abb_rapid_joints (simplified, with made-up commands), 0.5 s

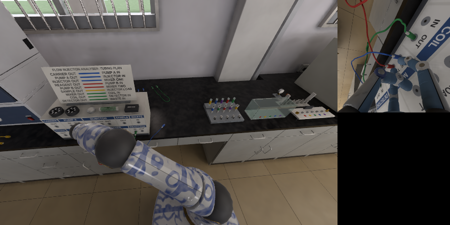R joints -69 51 -14 73 -20 45 76, 459 493 97, 47 -2 -88, 88 -3 47, 28, tips 0 28 103, 17 9 146, -16 10 146. Torso joints 543. Base. Head -5 47. Camera 19 145 747, 68 -6 -73, -9 -100 0
MoveAbsJ [-68.9,51.4,-14.2,73.3,-20.1,45.0,76.3], v10, fine, tool0;
g_MoveTo 28.4;
Set_thumb [0.0,28.5,102.6];
Set_index [16.8,9.4,146.3];
Set_middle [-16.3,9.6,146.3];
Set_torso [543.4];
Set_base [0.0,0.0,0.0];
Set_head [-5.0,47.0];

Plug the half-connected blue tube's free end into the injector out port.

MoveAbsJ [-70.1,44.6,-15.6,83.6,-21.1,42.0,77.5], v100, fine, tool0;
g_MoveTo 12.0;
Set_thumb [0.0,-13.6,132.4];
Set_index [13.6,8.0,132.7];
Set_middle [-14.1,8.2,132.7];
Set_base [-0.1,0.0,0.0];
